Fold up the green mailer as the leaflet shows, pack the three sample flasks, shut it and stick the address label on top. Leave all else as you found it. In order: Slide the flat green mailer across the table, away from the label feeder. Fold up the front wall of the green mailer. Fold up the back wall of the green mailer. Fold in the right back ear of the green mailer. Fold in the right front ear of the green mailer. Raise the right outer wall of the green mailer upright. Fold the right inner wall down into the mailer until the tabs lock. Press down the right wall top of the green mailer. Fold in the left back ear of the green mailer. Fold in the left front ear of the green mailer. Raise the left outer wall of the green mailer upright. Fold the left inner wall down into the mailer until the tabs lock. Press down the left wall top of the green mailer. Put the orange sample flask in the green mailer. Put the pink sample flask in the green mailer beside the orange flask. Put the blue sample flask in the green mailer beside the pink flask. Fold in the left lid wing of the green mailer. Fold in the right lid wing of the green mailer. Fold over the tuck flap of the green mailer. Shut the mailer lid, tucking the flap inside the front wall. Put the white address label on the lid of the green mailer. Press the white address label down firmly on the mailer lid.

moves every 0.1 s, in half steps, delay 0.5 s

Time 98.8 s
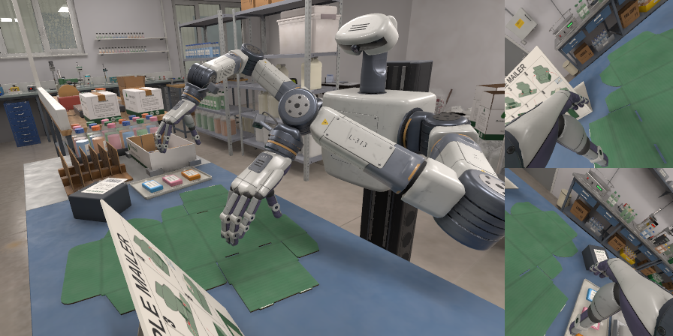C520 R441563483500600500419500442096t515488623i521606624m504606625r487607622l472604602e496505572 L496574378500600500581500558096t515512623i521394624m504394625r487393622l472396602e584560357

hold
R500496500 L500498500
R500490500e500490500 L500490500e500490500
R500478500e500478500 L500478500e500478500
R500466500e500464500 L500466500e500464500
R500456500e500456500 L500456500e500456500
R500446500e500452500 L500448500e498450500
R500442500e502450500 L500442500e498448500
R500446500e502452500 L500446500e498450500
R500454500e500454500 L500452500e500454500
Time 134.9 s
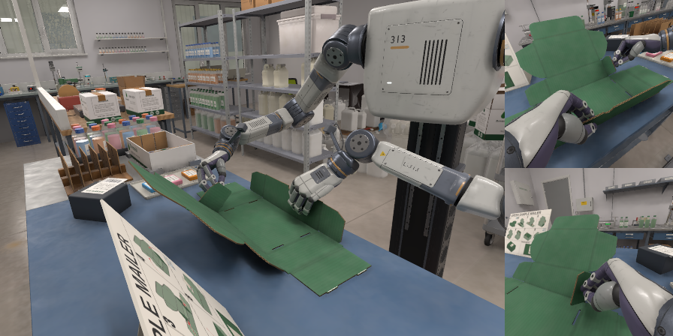C520 R468590455527568433422475443000t513545622i523551626m503552626r488551622l472553610e538555549 L525594436479588543590500543000t517459623i523447625m504446624r487447622l472447609e618570372

R587506582522488532500e614476545 L488514493497498505500t504472486i501513494m500507496
R597506553520490530500e613480533 L500518498496498507500
R598504522516490525500e606494514 L504524501494500508500t505472486l500499500
R582506481510494514500e584514492 L502524501495500505500
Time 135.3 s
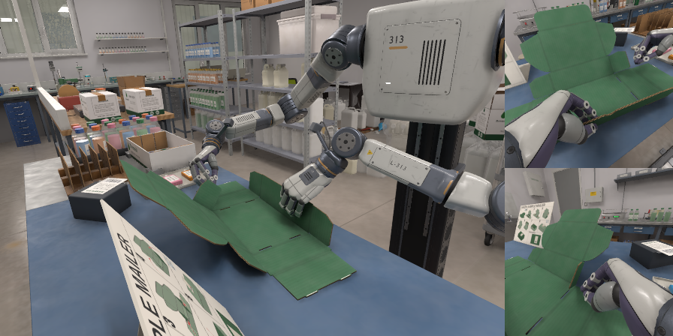C520 R466591472533575443430479432000t513544622i523551626m503552625r488551622l472553610e538550553 L520593433484588545589493545000t517460624i525448624m505446625r487445622l472447609e613568372

R552506453m501499499e546522485 Li499515493l498500500
R501504442 Lt504473487i499513494m500506498r501504498l500501499
R455502451
R427498454m500499500
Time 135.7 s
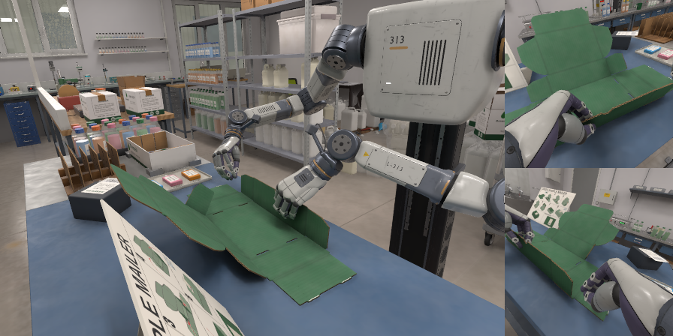C520 R482592488519588456440475424000t513544622i523551626m503552626r488551622l472553610e558544562 L516593431480588543588497547000t514459623i520447624m504447624r487446622l473448609e612567371

R425498446 L499522504
R442498430496504501500 L501522504
R462498419492510502500
R488498416492512500500
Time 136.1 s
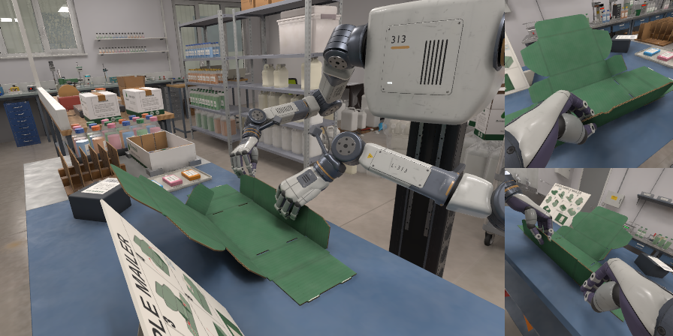C520 R494592482514591460444474421000t513544622i523551626m504551625r488551622l472553610e569547560 L517594431477588542588501547000t516459623i524447624m504447624r487447622l472448609e614568371

R509498418495510497500m500499499
R532502427500508492500
R547502437505506486500
R554504452512508481500
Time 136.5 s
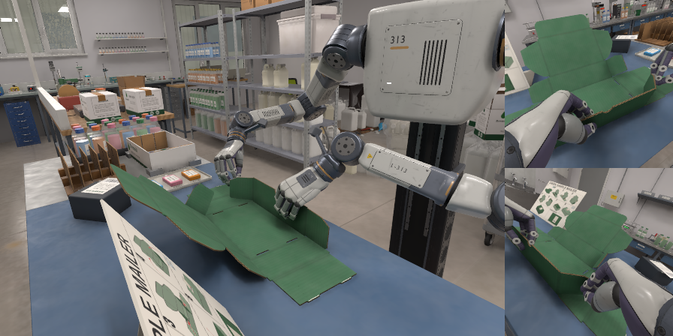C520 R481592472514590460444474422000t513544622i523550626m504551626r488551622l472553610e553551557 L516594431477588542588501547000t516459623i523447624m504447624r488447621l473448609e614568371

R553502465519512477500
R542502478520514479500
R530502489515512484500t501501500r500498500l500497500
R518504496510508489500r500501500l500500499
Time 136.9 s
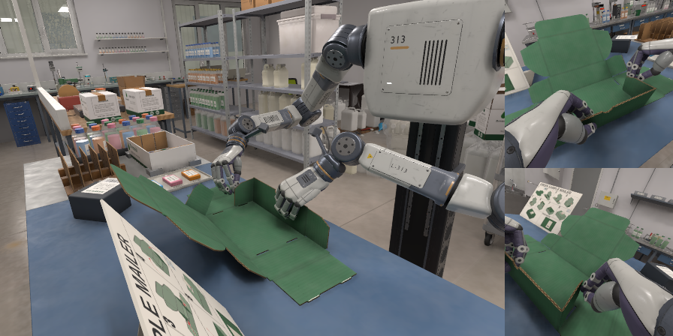C520 R482591456513589456438473426000t513544622i522550626m504551625r488551622l472553610e548555552 L516594431477588542588501547000t516459623i523447624m504447624r488447621l473448609e614568371

R508502500r500501500
Rl500502500
R496502501
R478502503492494508500 L499518502
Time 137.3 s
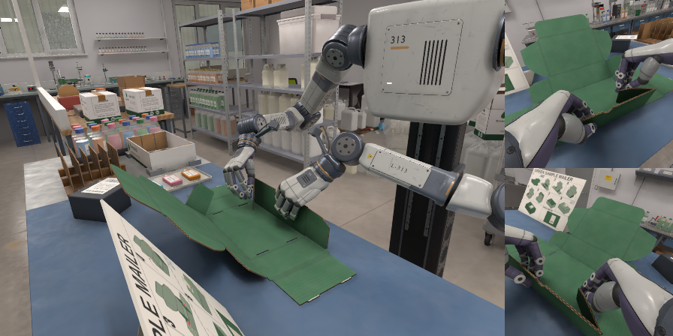C520 R493591448522591464430489429000t513544622i523551626m503551625r488551622l472553610e547557549 L517594431477588542588501547000t516459623i523447624m504447624r488447621l473448609e614568371

R457502510483488516500 L496516501
R440502525478484522500 L496514501
R436502534480488521500
R454502530487494515500
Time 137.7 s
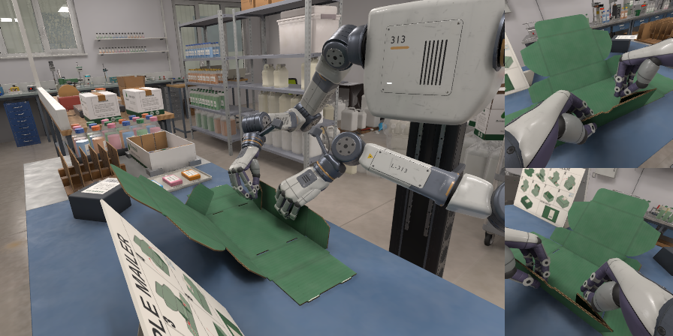C520 R496592448525591467428495431000t513544622i523551626m503551625r488551622l472553609e547558549 L517594431477588542588501547000t516459623i523447624m504447624r488447621l473448609e614568371

R477502514
hold
Rt501501500
hold
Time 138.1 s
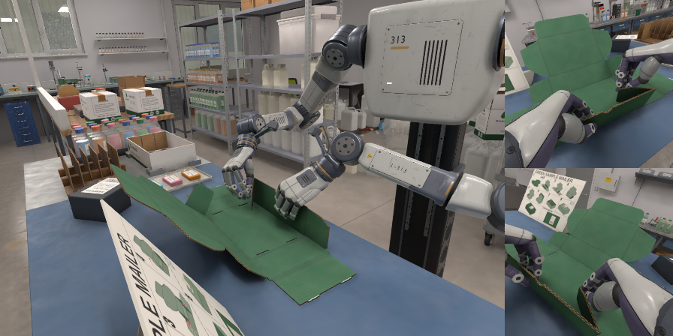C520 R490591450519590461433483427000t513544622i523551626m503551625r488551622l472553609e546555551 L516593431477588542588501547000t516459623i523447624m504447624r488447621l473448609e614568371

R494500516t501500500i500501500
R485500549499502504500t501497501i501505502m500501500r500503500l500502500
R478502579497506505500t501490501i501508501m500507500r500507500l500506500
R474502599491514506500t500489501i500509500r500507499l500507500
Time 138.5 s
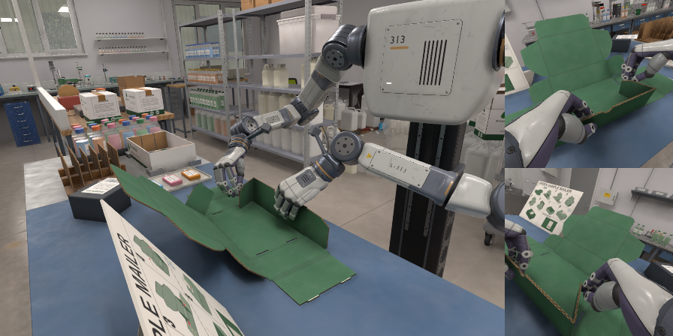C520 R484591453514589456437474427000t513544622i523551626m503551625r488551622l472553609e546553553 L516593431477588542588501547000t516459623i523447624m504447624r488447621l473448609e614568371

R474500599484522504500t500489501i499510500m500509500r500507499l500507500
R477500586478528503500i499506500r500507500l500507500
R481500568476530502500t501494501i499506500m500507500r500508501l500508500
R485500557476530502500i499503499
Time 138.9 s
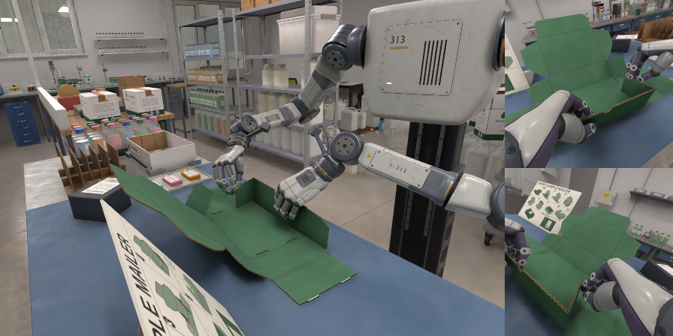C520 R482591459512589456437473428000t514543622i523553627m503552625r488553622l472554609e547552554 L516593431477588542588501547000t516459623i523447624m504447624r488447621l473448609e614568371

R490502554475530500500t501495501i499504499m501506500r500505500l500506500 L499514502501498494500
R495506555473530500500t501497500i499503499 L492508502505498488500
R498510554473532500500t501495500i500505500m500505500r500505500l500505500 L490504500506500484500
R504514552473532500500i500504500 L492502500508500482500
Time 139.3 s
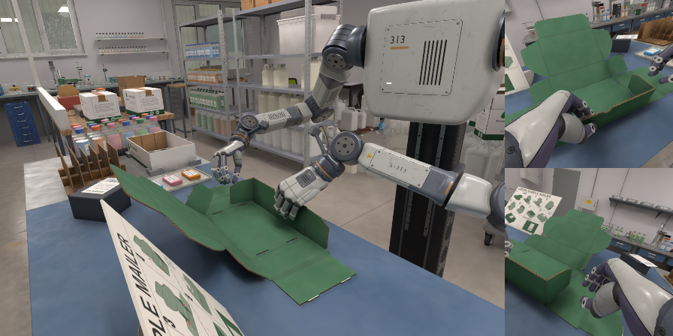C520 R477591476502583445428463442017t514531624i522563626m503562625r488562621l472564609e561552557 L516593431477588542588501547000t516459623i523447624m504447624r488447621l473448609e614568371

R510518551475530500500t500495500i500505500m500505500r500505500l500505500 L494492499508500484500
R516520550475528500500 L493476498508500484500
R514520540480524501500t500495500i500505500m500505500r500505500l500505500 L490460494509500486500
R501522520 L488456493508500484500
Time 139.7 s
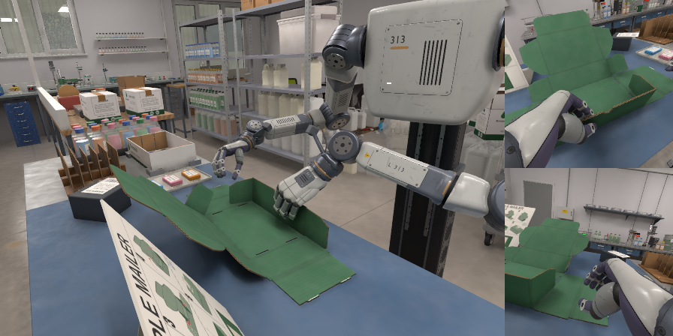C520 R476590487489573432418455465027t515526624i521568625m504568625r488568622l472571609e576559550 L516593431480588544588496547000t516459623i523447624m504446624r488447621l473448609e613568372

R483522498t500495500i500505500m500505500r500505500l500505500 L490464492507500486500e469476491
R464516480500500500500m500503500 L490474494504500491500
R451508468t500495500i500505500m500505500r500505500l500505500 L493486496503500495500
R443502460t500496500e444510505 L498494499501500498500
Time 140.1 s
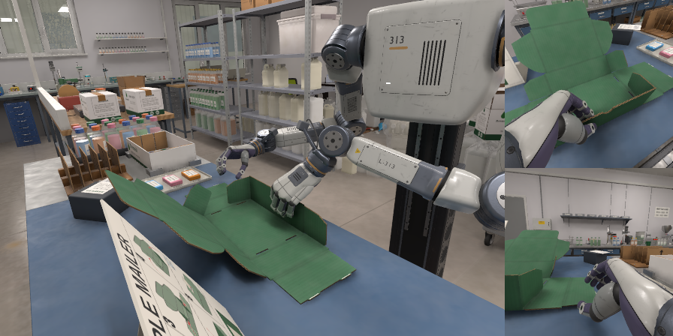C520 R477593496474560424414451490038t515521624i521573625m504574625r488574622l472576609e588565539 L514590431490587548587484546000t516459623i523447624m504446625r488446622l473448609e608565372

R446498464t500495500i500505500m500506500r500505500l501504500 L502506501498500500500
R461496476t500496500 L510526506496500507500
R481494488t500495500i500505500m500505500r500505500l501502500 L513542509493500512500
R491492496l500502500 L516548508491500514500
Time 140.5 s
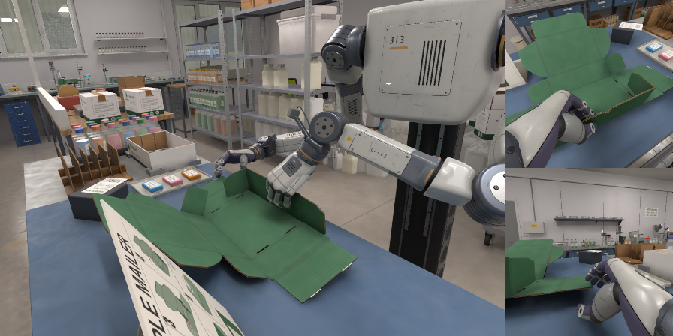C520 R473596495471558423413450495048t515515624i521579625m504579625r488579622l472582609e588568534 L513584429496585552586476546000t516459623i523446625m504446625r488447621l473448608e603561370

R493490498499500496500t500495500i500505500m500504500r500505500l500505499 L512544507491500514500
R489490496497500488500t501496500 L507538504494500510500
R486490495494498483500 L502528501496500507500i497515494m501507496r500502499
R485490495493498479500t500499500 L500522500497500505500
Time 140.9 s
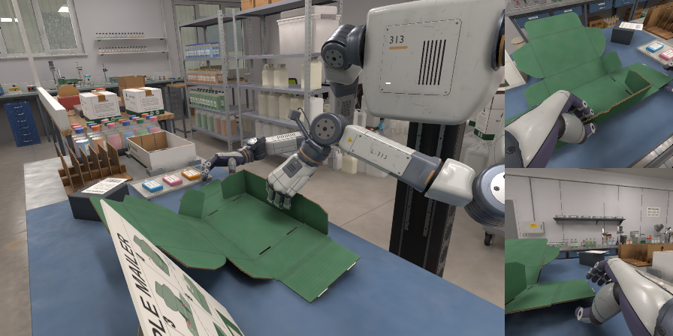C520 R464596490472558424413450495059t515510624i521584625m504585625r488584622l473587609e578570535 L513586430494586551586479546000t516459623i523446625m504446625r488447621l473448608e603562370

R482490494492498477500t500497500i500503500m500503500r500503500l500503499 L500524502497500503500
R482484486494498477500
R483480479494496477500m500503500r500503500 L500524500
R482476477492496477500i500501500
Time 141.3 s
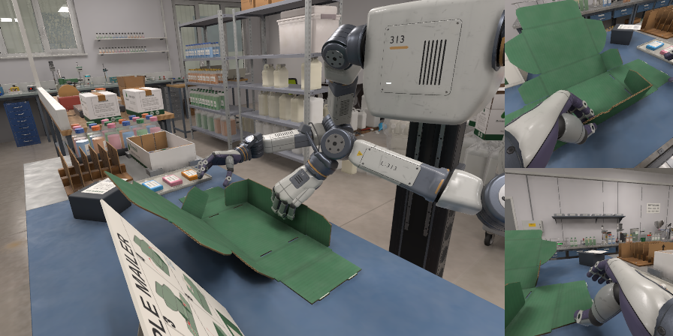C520 R463594489474558423411454495069t515505624i521589625m504589625r487590622l473591608e576569537 L515593431486587546588489547000t516459623i523446625m504446624r488448621l473448608e610566372

R482478477492496477500t500496500i500504500m500504500r500504500l500503499
R483480473492494475500m500503500r500503500
R482482469492494475500t500496500i500504500m500504500r500503500l499503499e440458531
R480484468490492474500m500502500e440462525
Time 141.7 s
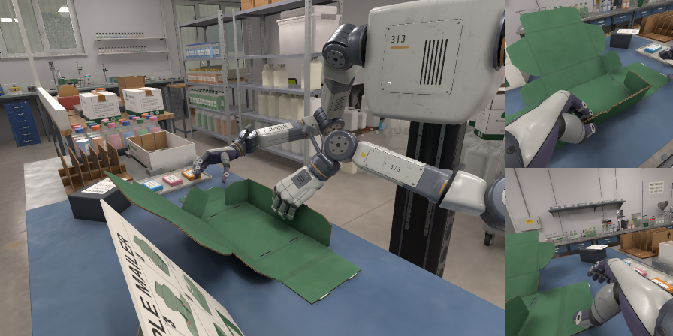C520 R460591487484557420405468496075t515502624i521592625m504592625r487592622l473594607e569563546 L515594431483587545588493547000t516459623i521447625m504447624r488448620l473448608e611567372

R481484465490492474500t500496500i500504500m500504500r500504500l500504498e438466517
R483488463492490473500
R484490461492490473500t500497500i500503500m500504500r500504500l500503499
R484494459492490473500
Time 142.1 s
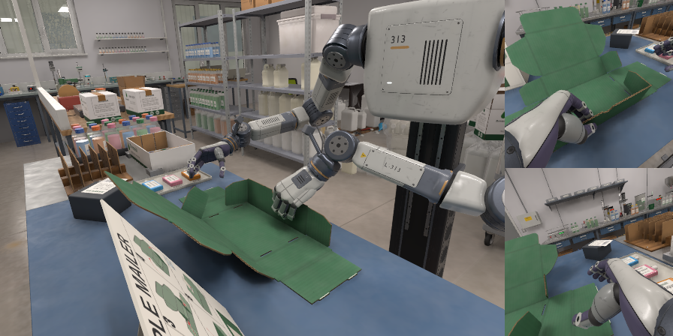C520 R458586482496555416402483493082t515498624i521596625m504595625r487596622l473596607e560555554 L515594431483587545588493547000t516459623i521447625m504447624r488448620l473448608e611567372

R483496457494490473500t500496499i500503499m500504500r500504500l500502499
R485500456497488470500l500503498
R487504456498486467500t500497499i500503499m500503500r500503500l500504498
R488508458498486467500
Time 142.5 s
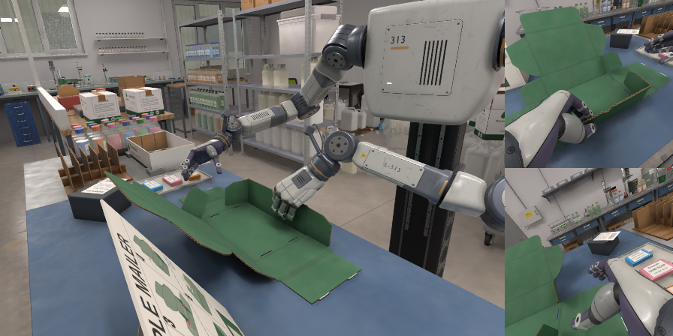C520 R456583475510549413401500488091t515494624i521600625m504599625r487600622l472600605e548548557 L515594431483587545588493547000t516459623i521447625m504447624r488448620l473448608e611567372

R488510458500486467500t500498500i500502500m500503500r500503500l499503498
R490512457502484467500
R492512457505482468500
R492514457505482468500
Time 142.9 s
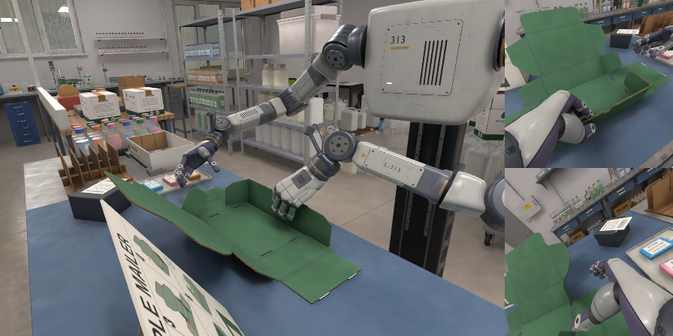C520 R454582466525541413404518480096t515490624i521603625m504604625r487604622l473601604e536545556 L515594431483587545588493547000t516459623i521447625m504447624r488448620l473448608e611567372

R494510465504484474500
R495508481503492485500
hold
R496504501502500500500
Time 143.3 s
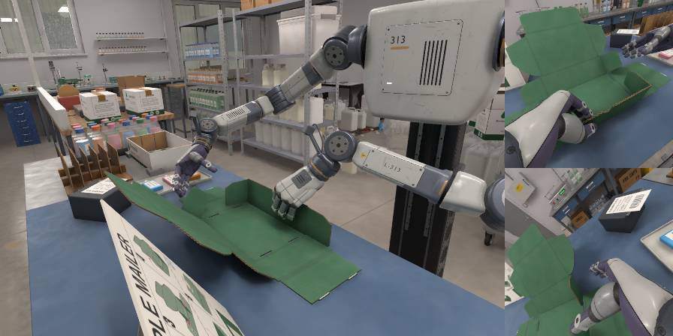C520 R454583458543534416413539471096t515488623i522606624m504606625r487607622l473601604e523542551 L515594431483587545588493547000t516459623i521447625m504447624r488448620l473448608e611567372

hold
R496502499
R496502501500500502500t500502501i499498501m500497500r500497500l499502499
R491500521497502513500t500507502m500498500
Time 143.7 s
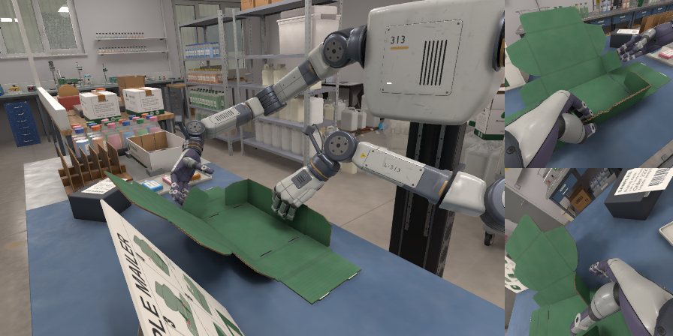C520 R454584453555528421422552465096t515488623i522606624m504607625r487607622l473601604e514541544 L515594431483587545588493547000t516459623i521447625m504447624r488448620l473448608e611567372

R482498545496504526500t500502501m500498500
R480498562494506534500t500499500e540504531
R478496565492508537500
R478498563492508537500
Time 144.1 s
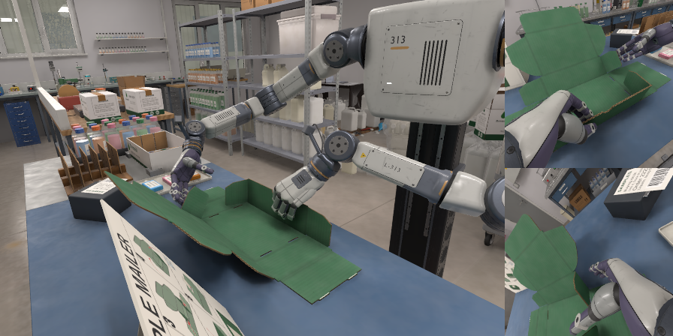C520 R454584453555529421422552465096t515488623i522606624m504607625r487607622l473601604e514541544 L515594431483587545588493547000t516459623i521447625m504447624r488448620l473448608e611567372

R478498563494506536500
R478498563495506538500 L496518499
R478498565494506536500 L492512500
R482502562494508536500 L490506500500500492500
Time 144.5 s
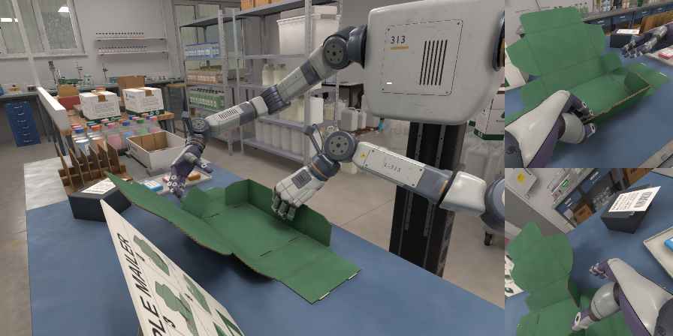C520 R451583461547536419413536466096t515491624i521602625m504604625r487604622l472602604e519541548 L515594431483587545588493547000t516459623i521447625m504447624r488448620l473448608e611567372

R485504559494508536500t500502501r500499500l500501500 L492500502504500489500
R493510557497508538500t500501501i501500500m500498500 L492484500507500486500e476484495
R500514553499508537500 L491466496509500486500e471478490
R512522551501510537500i500501500 L487452491511500485500e467474489
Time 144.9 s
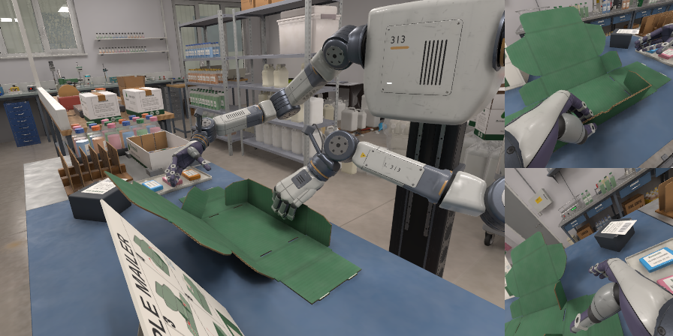C520 R447582474532543416406511469096t515490624i521602625m504604625r487604622l472602604e528546550 L515593431483588545588493547000t516459623i521447625m504447624r488448620l473448608e611567372

R521528546503512536500 L487454489511500485500e468476493
R525532543504514536500 L485460489509500487500e472478494
R525534537504512534500 L487468491508500490500
R521534503502508524500 L493482496
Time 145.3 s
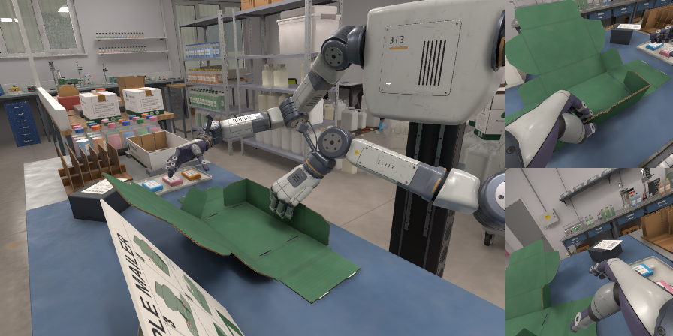C520 R444583485517547413404486474096t515491624i521601626m504603625r487603622l472602603e537554549 L514592431489587548587486546000t516459623i521446625m504446624r487448621l473448608e608566372

R514532462
R508524430e509518475
R504514423 L500504500
R505506441 L507518504495500505500
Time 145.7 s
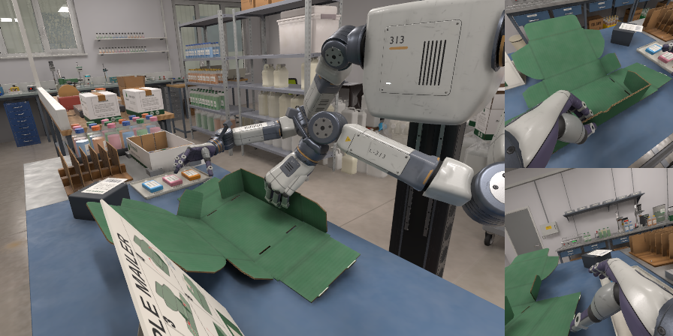C520 R447589495497550414409463482096t515491624i521602625m504602625r487603622l472602603e548562544 L511583429496584554586475545000t516459623i521446625m504446624r487448621l473448608e602561370

R503500468 L513538509490500511500
L517552512489500515500
R501496498 L515556513489500515500
R500494500 L511550510491500513500
